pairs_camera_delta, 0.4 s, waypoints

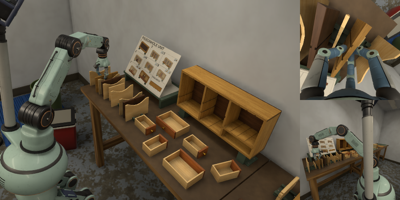R -324 -166 1663, -6 82 57, -60 -48 64, 7, tips 0 -16 147, 7 7 144, -6 7 145. Base. Camera 943, 6 -82 -57

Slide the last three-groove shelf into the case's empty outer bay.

position x=+1 y=-21 z=-14 rotation rx=-0.2 ry=+0.1 rz=+0.7 grip=+4 thumb thumb_x=+0 thumb_y=+25 thumb_z=-14 index index_x=-20 index_y=-16 index_z=-16 middle middle_x=+19 middle_y=-17 middle_z=-16 | base forward=+0 left=+0 turn_left=+0.0
